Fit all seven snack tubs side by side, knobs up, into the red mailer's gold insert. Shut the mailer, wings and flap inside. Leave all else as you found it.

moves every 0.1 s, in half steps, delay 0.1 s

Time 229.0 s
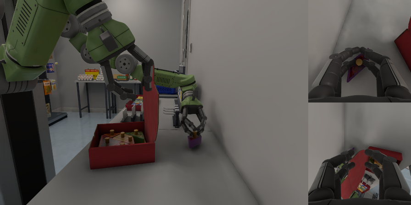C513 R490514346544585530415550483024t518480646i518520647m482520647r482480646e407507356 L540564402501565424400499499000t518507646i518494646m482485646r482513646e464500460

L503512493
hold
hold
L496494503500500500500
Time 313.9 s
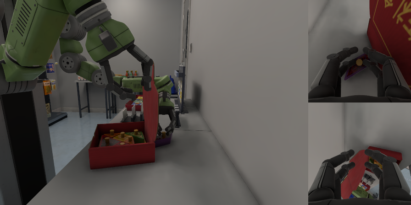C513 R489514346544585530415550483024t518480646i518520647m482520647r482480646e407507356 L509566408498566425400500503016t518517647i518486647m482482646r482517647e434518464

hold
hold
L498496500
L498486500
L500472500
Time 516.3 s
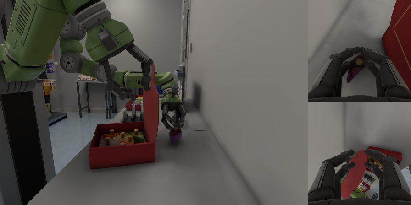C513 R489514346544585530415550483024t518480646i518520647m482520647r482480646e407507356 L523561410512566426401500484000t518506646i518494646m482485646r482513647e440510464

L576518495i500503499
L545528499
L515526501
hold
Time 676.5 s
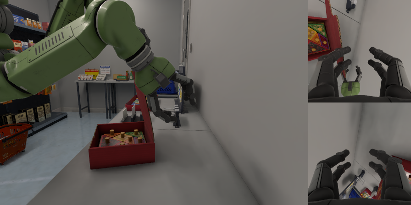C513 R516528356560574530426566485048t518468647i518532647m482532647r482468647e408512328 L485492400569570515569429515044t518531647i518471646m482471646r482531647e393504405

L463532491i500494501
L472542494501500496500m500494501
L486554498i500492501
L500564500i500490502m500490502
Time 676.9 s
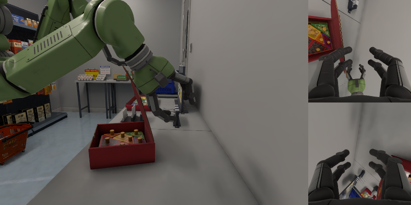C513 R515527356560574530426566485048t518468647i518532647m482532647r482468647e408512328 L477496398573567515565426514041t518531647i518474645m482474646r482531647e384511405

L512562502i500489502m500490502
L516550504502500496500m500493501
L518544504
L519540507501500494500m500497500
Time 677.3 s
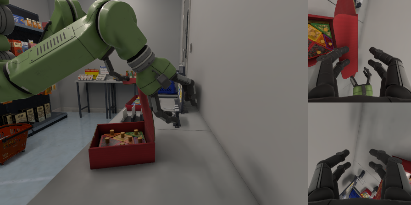C513 R516528357560574530426566485048t518468647i518532647m482532647r482468647e409512328 L480507399573567515565426514049t518531647i518466647m482466647r482531647e380517406

L523534507i500497500
R498500502 L523528507501500496500i500498500m500498500
L510504503500500500500m500499500
L490476499500500502500
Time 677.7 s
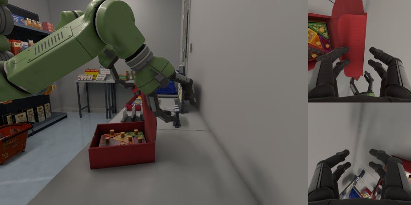C513 R516528356560574530426566485048t518468647i518532647m482532647r482468647e408512328 L484512400574565515564424514048t518531647i518467647m482466647r482531647e380519407

L482450498499500504500i500499501
L482440498499500506500m500500501
L490440499499500508500m500501500
L496452499499500506500i500501500m500503500
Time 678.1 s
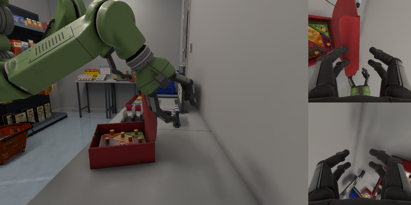C513 R516528357560574530426566485048t518468647i518532647m482532647r482468647e408512328 L481503399572568515566426514049t518531647i518466647m482466647r482531647e382515406

L500470500499500504500i500503499
hold
L498496502
hold
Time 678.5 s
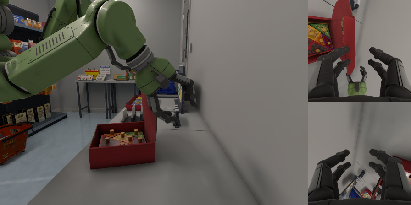C513 R516528357560574530426566485048t518468647i518532647m482532647r482468647e408512328 L482498399570570515568428514047t518531647i518468647m482468647r482531647e386510405

hold
hold
Re498488500 L483506510t500501500i500499500m500499500r500501500
L465512522
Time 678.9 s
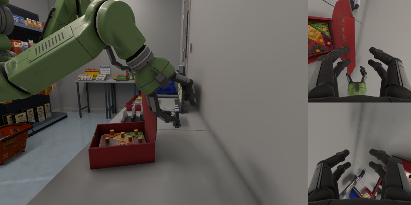C513 R516528357560574530426566485048t518468647i518532647m482532647r482468647e408512328 L481498399570570515568428514047t518531647i518469647m482469647r482531647e386510405

L447518538
L441526551
L459524569
L485522587498500500500
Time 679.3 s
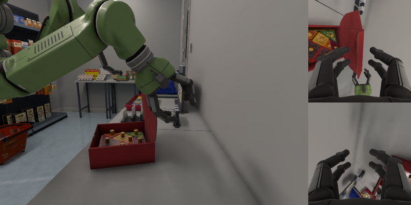C513 R516528357560574530426566485048t518468647i518532647m482532647r482468647e408511327 L471502408570569515568428514048t518532647i518468647m482468647r482531647e377514410

L507522600496502498500
L519522605495504495500
L525518606495506493500
L527516604493508493500
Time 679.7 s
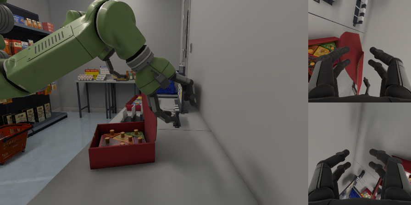C513 R516528357560574530426566485048t518468647i518532647m482532647r482468647e408511327 L473507429572568511567427515048t518532647i518468647m482468647r482531647e373518418

L531520603492508497500
L536524597492508501500
L540532580492506503500
L543542556493506505500
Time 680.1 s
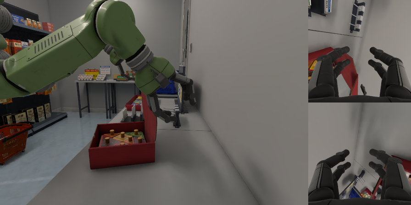C513 R516528357560574530426566485048t518468647i518532647m482532647r482468647e408511327 L481512449573568502567427515048t518532647i518468647m482468647r482532647e377518428

L546554520496504503500
L547558492498502502500
L539552479
L529538481500500500500
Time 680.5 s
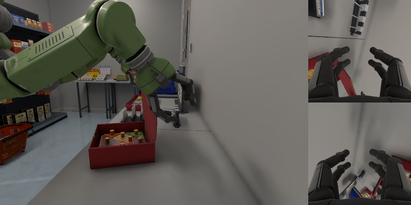C513 R516528357560574530426566485048t518468647i518532647m482532647r482468647e408511327 L489522454571570498569430516048t518532647i518468647m482468647r482532647e382517432

L514522488
hold
hold
hold
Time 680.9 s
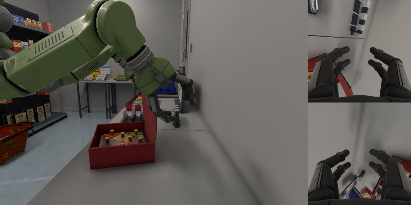C513 R516528357560574530426566485048t518468647i518532647m482532647r482468647e408511327 L494527452571570497570430516048t518532647i518468647m482468647r482532647e383518431

hold
L498498498
L499496496
hold
hold
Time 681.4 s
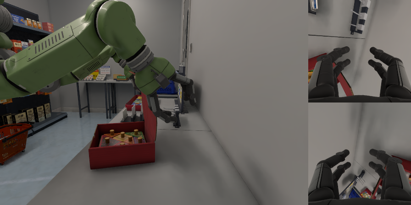C513 R516528357560574530426566485048t518468647i518532647m482532647r482468647e408511327 L494527451571570498569430516048t518532647i518468647m482468647r482532647e383518431

hold
R494496499500500498500t500498500i500502500m500502500r500498500 Lt500502500i500498500m500498500r500502500
R490496499501500494500 L496500499
R488496498501498492500 Lr500502500
R488494498503498492500 L496498499
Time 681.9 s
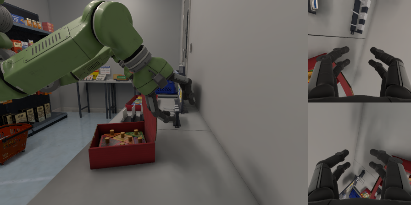C513 R515528357562573530428567485051t518466647i518533647m482533647r482467647e406512327 L493527451571570498570430516051t518533647i518467647m482466647r482533647e383518431

R489494505503500494500 L497496494502502498500
R489496511501500496500 L498498486
R486498512 L494498483500500500500
R485498510 L490498483
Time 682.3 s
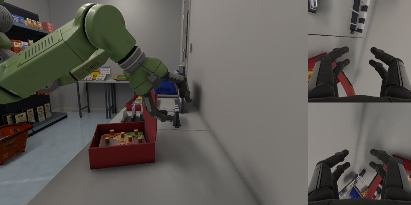C513 R513527358564570531430570485051t518466647i518534647m482534647r482466647e403514327 L493527449572570498569429515052t518534647i518466647m482466647r482533647e383519430

R479500507500500498500 L484500486
R473500503 L477500487500500498500
R468500500502500498500 L471500488
R466502500 L468502486500500498500
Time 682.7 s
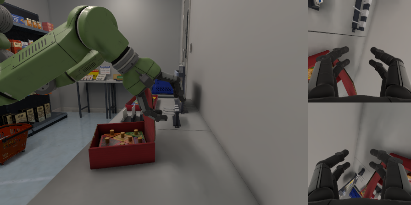C513 R509527359565569531431571485051t518466647i518534647m482534647r482466647e400516327 L490527447572569498569429515052t518534647i518466647m482466647r482533647e380520429

R464504501500500502500 L468504484500500502500m500500499
R463506505499500506500 L468506480497500506500
R464506512501500510500 L473506476497500510500
R468506514500500512500 L477506473497502510500m500499500
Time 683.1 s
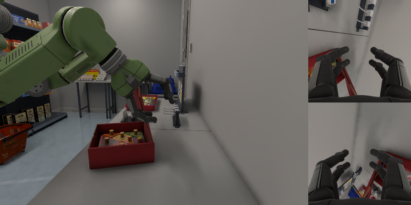C513 R502529358563571531430569483051t518466647i518534647m482534647r482466647e395519327 L483529445570571498571431514052t518534647i518466647m482467646r482533647e375522427

R472506515498498512500 L481506473495502511500
R476506513498498512500 L485506478496502512500
R480506514498498512500m500501500 L489506478496502512500
R482506514498498514500m500501500 L489506478496502514500
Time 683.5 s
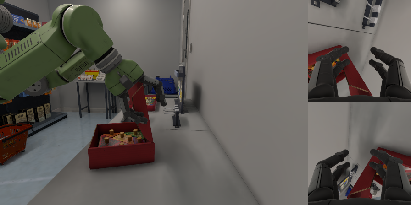C513 R497530361557576531425563481051t518466647i518534647m482534647r482466647e394518328 L479530440564576496576437514052t518534647i518466647m482466646r482533647e374521426

R482506514498498514500m500501500 L490506481496502512500m500499501
R484506512498498512500m500501500 L492506483497500510500
R489502509m500501499 L494502487497500506500
hold
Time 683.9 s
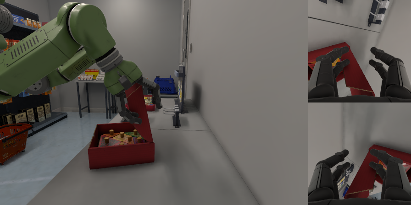C513 R493532363550581530420557479052t518466647i518534647m482533647r482466647e395516329 L477532437558581493581443514052t518534647i518466647m482466647r482533647e376520426

L499500496500500502500
Rm500502500
hold
hold
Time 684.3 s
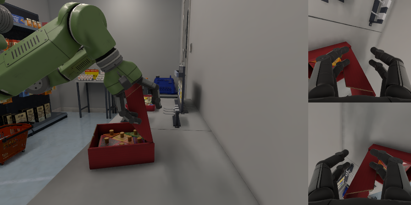C513 R493532363549581530420556479052t518466647i518534647m482534646r482466647e395516329 L477532437557582493582444514052t518534647i518466647m482466647r482533647e376519426

R496500503499500504500 L499500494500500502500
R493502507497498508500 L497500490499502506500
R493502509497496508500m500502501 L498502488497504508500
R493502509497496508500 L498502488497502508500
R493502509497498510500 L498502488499502508500
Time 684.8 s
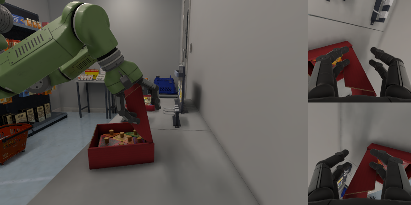C513 R492533365546584530418553477052t518466647i518534647m482534646r482466647e396514330 L477533435554584492584447513052t518534647i518466647m482466647r482533647e378518426

R491502507497498510500 L498502488499502508500
R493502507499496508500 L498502488499504510500m500500499
R493504509499496508500 L498502488499504510500
R493504509497496508500 L498504488499504508500
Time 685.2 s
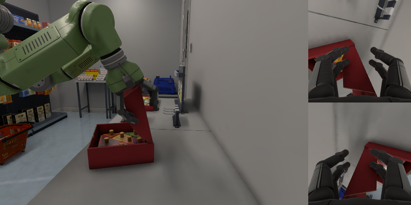C513 R491533366540587529416547474052t518466647i518534647m482534647r482466647e399512331 L477534433549587490587453511052t518534647i518466647m482466647r482533647e380516425

R491504509497496508500 L496504487499504506500m500499500
R491504509497496506500 L496504487499504506500
R491506507499494504500 L495504489499504506500
R491506507499494504500 L495504489499506504500
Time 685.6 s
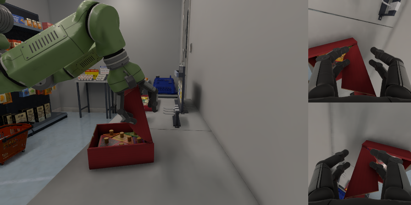C513 R490535368534590528414542470052t518466647i518534647m482534647r482466647e400510332 L476535431543589488590457508052t518534647i518466647m482467646r482533647e382515425

R491508507498494504500 L495506489500506502500m500498501
R491506509498494504500 L495504489502506502500
R491506507498494502500 L495506489501506504500
R493506507498494502500 L497506490499506504500
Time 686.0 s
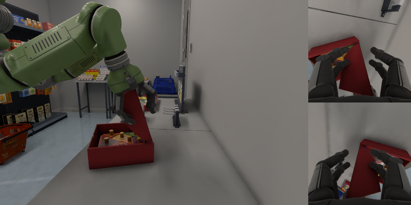C513 R488536370530591529415539465052t518466647i518534647m482534647r482466647e401510332 L476536429541590486591460504052t518534647i518466647m482466646r482533647e382514425

R491506507 L495506489500506502500
R491506507500496500500 L493506489
R489508505500496500500 L493508491502504500500
R490508501 L491508493
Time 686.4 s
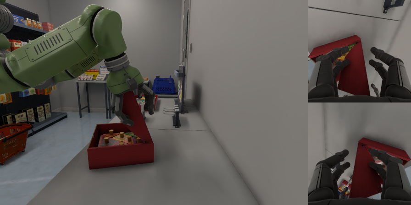C513 R487537371529591529416538462052t518466647i518534647m482534647r482466647e401510333 L475537427538591485592461500052t518534647i518466647m482466647r482533647e383514425

R490508501498498498500 L491508495502502498500
R488508500499498496500 L491508495
R488508500 L491508495501502496500
R490508501500500498500 L490508497
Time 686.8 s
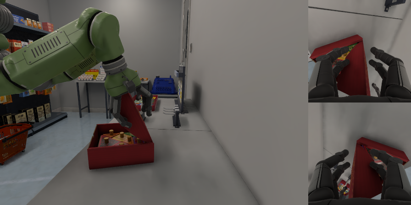C513 R485539371529591529417539459052t518466647i518534647m482535647r482466647e399512333 L473539426538591486592461498052t518534647i518466647m482465647r482533647e381515424

R490508501501498496500m500501500 L490508497502500496500
R490510501 L490510497m500500501
R490510499 L491510495502500498500m500501500
R490510499500500498500 L490510497500502498500
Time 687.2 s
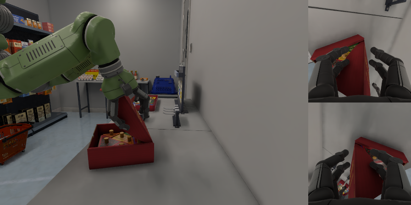C513 R484541371530591529419540458052t518466647i518534647m482534646r482466647e396514332 L472541425540591486591459497052t518534647i518466647m482465647r482533647e378518423

R492510499499500496500 L492510497500502498500
R492510499 L492508497
R490510499500500498500 L492508497502500498500
R490510499m500500501 L492510497
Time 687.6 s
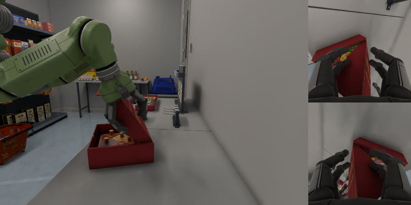C513 R482543371532590528419542458052t518466647i518534647m482534646r482466647e394515332 L470543425541590486591458495052t518534647i518466647m482466647r482533647e376519423

R492510499500500498500 L492510497500500498500m500499500
R492510499 L492510497501500496500
R492510499500498498500 L492510497
R494510499499498496500 L492510497502500498500
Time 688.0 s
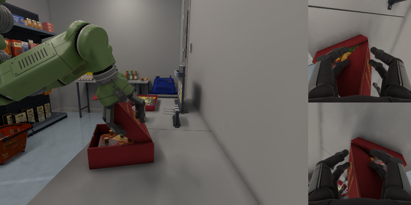C513 R481545371532590529420542458052t518466647i518534647m482534647r482466647e392517331 L469545425542590487590457494052t518534647i518466647m482466647r482533647e373521422

R494510499 L494510497
R492512499500500498500 L494510497502502498500
R492512499500500498500m500500499 L494510497
R494510499501500496500 L494510497501500496500
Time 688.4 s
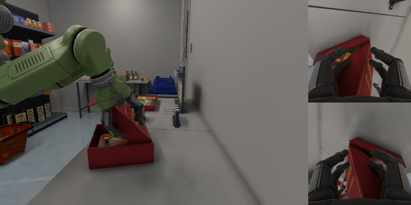C513 R480547370534590529421543456052t518466647i518534647m482534647r482466647e390519331 L468547424543590488590456493052t518534647i518466647m482465646r482533647e371522422

R494510499501500496500 L492510497m500501500
R494510499501500496500 L492512497501500496500
R494510497501500496500 L494510497501500496500
R494510497502500496500 L494510499501500496500m500500501
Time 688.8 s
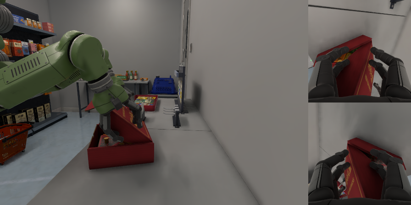C513 R479549370536589529422545456052t518466647i518534647m482534646r482466647e387521330 L467549424545589488589454493052t518534647i518466647m482466646r482533647e369524421

R494510499501500496500m500500501 L494512499501500496500
R494512499501500496500 L494512499501500496500
R496510499501500496500 L496510499503500494500
R496510499501500496500 L496510499
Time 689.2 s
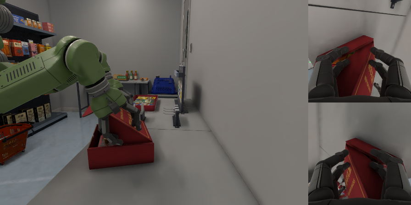C513 R478552370538588529424548456052t518466647i518534647m482534646r482466647e385522329 L466552424547588488587452492052t518534647i518466647m482466647r482533647e366526421

R494512499501500496500 L496510498501500496500
L496508498
R498504500 Lm500501500
hold
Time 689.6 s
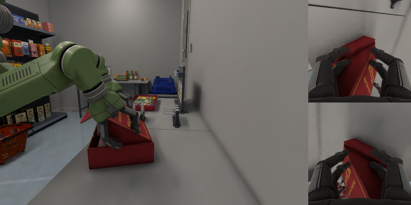C513 R477554370540587530425549456052t518466647i518534647m482534647r482466647e383524329 L466554424549586489586450491052t518534647i518466647m482465647r482533647e363527421

hold
L500498502t500499500i500501500m500502499r500499500
R498498498 L498496516t500497499i500503499m500504499r500497499
R499500496 L492490531t500491498i500512498m500513497r500487498
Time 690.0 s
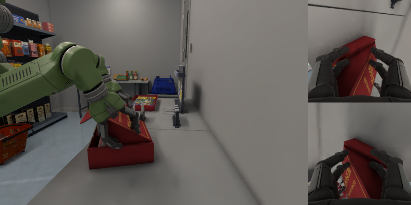C513 R477554370540587530425549456052t518466647i518534647m482534647r482466647e383524329 L465554424549586489586450491052t518534647i518466647m482466647r482533647e363527421

L480470534t500484496i500522494m500523494r500478494
L467446524t500483495i500524493m500524493r500476493
R498498500 L450426510t500506502i500493502m500492502r500508502
L438414494
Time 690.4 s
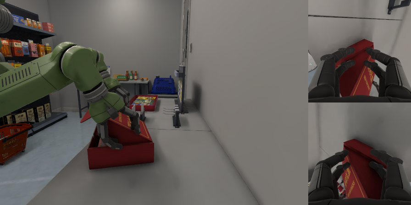C513 R477554369540587530425549456052t518466647i518534647m482534647r482466647e383524328 L462548430549586489586450492018t518519643i518485642m482485642r482514642e362526422

L436416468500496500500
L443426442502492500500e472486484
L454448418502482500500
L467472399502472500500
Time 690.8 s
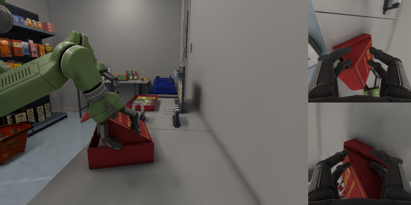C513 R477554369540587530425549456052t518466647i518534647m482534647r482466647e383524328 L450531424551586491586449494044t518531647i518470646m482470646r482530647e356522420

L475496392505464507500i500499500
Rm500501500 L482514401505462511500
L489528428503472510500
L495534459501484506500
